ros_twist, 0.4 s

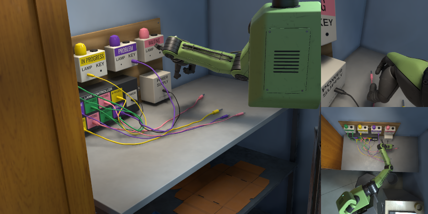R 430 -609 964, 20 -30 -93, -54 -83 15, 16, tips 17 25 107, 17 69 108, 7 43 74, -10 40 66. Base. Camera 98 1000 1455, 25 -90 -36, -97 -24 -6

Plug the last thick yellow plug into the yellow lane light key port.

twist: {linear: {x: -0.106, y: 0.012, z: 0.048}, angular: {x: -0.27, y: 0.88, z: 0.75}}
gripper: {position: 0.016}
thumb: {thumb_x: 0.000, thumb_y: 0.000, thumb_z: 0.000}
index: {index_x: 0.000, index_y: 0.000, index_z: 0.000}
middle: {middle_x: 0.000, middle_y: 0.000, middle_z: 0.000}
ring: {ring_x: 0.000, ring_y: 0.000, ring_z: 0.000}
cmd_vel: {linear: {x: 0.000, y: 0.000}, angular: {z: 0.000}}
